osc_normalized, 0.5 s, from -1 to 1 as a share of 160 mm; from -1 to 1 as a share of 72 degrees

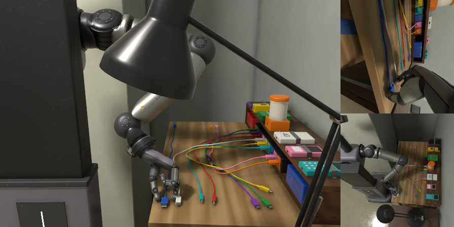R -207 -331 12, -59 0 -81, 1 -100 0, 12, tips 13 21 105, 13 57 105, 6 36 63, -9 34 55. Base. Camera -808 -349 392, 96 1 -28, 0 -100 -1

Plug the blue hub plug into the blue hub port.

[-0.004, 0.005, -0.019, -0.006, -0.001, 0.007, 0.93, -0.002, 0.043, -0.004, 0.002, -0.040, 0.001, 0.000, 0.000, 0.000, 0.000, 0.000, 0.000, 0.000, 0.000, 0.000]
